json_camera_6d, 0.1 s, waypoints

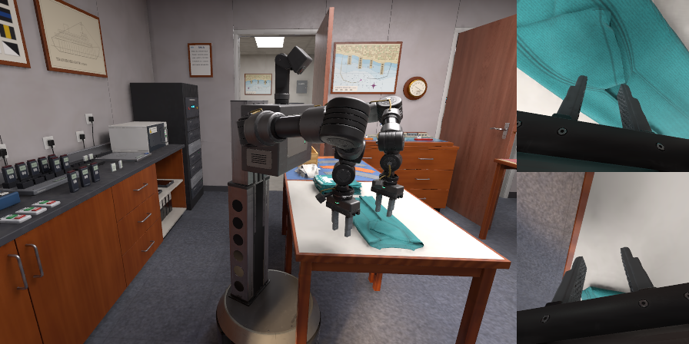R 290 201 915, 5 96 28, -48 -22 85, 47. L 509 160 1067, -1 96 27, -49 -24 84, 41. Base. Camera 509, 0 -96 -27
{"right": {"position": [0.290, 0.201, 0.915], "rotation": [-0.874, 0.177, -0.453, -0.483, -0.220, 0.847], "gripper": 0.047}, "left": {"position": [0.509, 0.160, 1.067], "rotation": [-0.874, 0.123, -0.471, -0.486, -0.244, 0.839], "gripper": 0.041}, "base": [0.000, 0.000, 0.000]}

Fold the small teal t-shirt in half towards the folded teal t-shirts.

{"right": {"position": [0.344, 0.198, 0.932], "rotation": [-0.968, 0.142, -0.209, -0.240, -0.253, 0.937], "gripper": 0.043}, "left": {"position": [0.540, 0.176, 1.012], "rotation": [-0.970, 0.056, -0.238, -0.244, -0.262, 0.934], "gripper": 0.038}, "base": [0.000, 0.000, 0.000]}
